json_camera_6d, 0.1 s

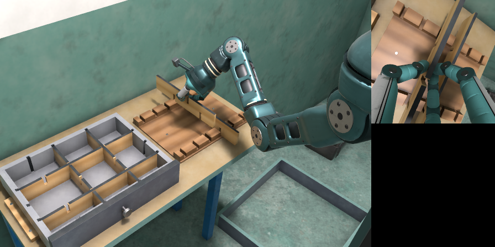R 4 -89 1285, -38 40 84, 74 -41 53, 2, tips 0 -16 152, 5 3 150, -5 3 152. Base. Camera 895, 5 -76 -65
{"arm": {"position": [0.004, -0.089, 1.285], "rotation": [-0.556, -0.819, 0.141, 0.741, -0.412, 0.531], "gripper": 0.002, "thumb": [0.000, -0.016, 0.152], "index": [0.005, 0.003, 0.150], "middle": [-0.005, 0.003, 0.152]}, "base": [0.000, 0.000, 0.000]}

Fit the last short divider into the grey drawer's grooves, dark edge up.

{"arm": {"position": [-0.006, -0.089, 1.274], "rotation": [-0.556, -0.819, 0.140, 0.741, -0.412, 0.531], "gripper": 0.030, "thumb": [0.000, 0.012, 0.134], "index": [-0.023, -0.013, 0.124], "middle": [0.027, -0.015, 0.122]}, "base": [0.000, 0.000, 0.000]}
